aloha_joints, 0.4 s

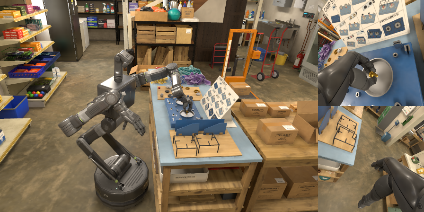R joints 122 85 -77 111 -84 91 -162, 392 -403 242, 0 0 -100, 99 17 0, 96, tips 15 -12 123, 21 106 124, 4 106 125, -13 107 122, -28 104 102. L joints 116 30 -109 99 77 -101 125, 523 190 85, 0 0 -100, -49 -87 0, 10, tips 15 -34 124, 23 -58 125, 6 -60 125, -10 -43 56, -22 -42 50. Torso joints 236. Base. Camera 919 -1264 962, -35 80 -49, 91 42 3
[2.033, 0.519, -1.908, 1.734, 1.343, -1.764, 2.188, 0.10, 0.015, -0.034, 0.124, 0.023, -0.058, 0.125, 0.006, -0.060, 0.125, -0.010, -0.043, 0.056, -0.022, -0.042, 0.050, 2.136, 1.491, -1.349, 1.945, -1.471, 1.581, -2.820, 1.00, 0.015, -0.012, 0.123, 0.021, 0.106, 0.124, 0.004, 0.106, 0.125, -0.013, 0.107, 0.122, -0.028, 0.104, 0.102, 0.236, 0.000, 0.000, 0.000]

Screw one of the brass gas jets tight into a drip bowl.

[2.027, 0.515, -1.909, 1.723, 1.338, -1.759, 2.183, 0.00, 0.016, -0.043, 0.122, 0.023, -0.054, 0.123, 0.006, -0.056, 0.123, -0.010, -0.044, 0.055, -0.021, -0.041, 0.051, 2.136, 1.491, -1.349, 1.946, -1.471, 1.581, -2.820, 1.00, 0.015, -0.012, 0.123, 0.021, 0.106, 0.124, 0.004, 0.106, 0.125, -0.013, 0.107, 0.122, -0.028, 0.104, 0.102, 0.236, 0.000, 0.000, 0.000]
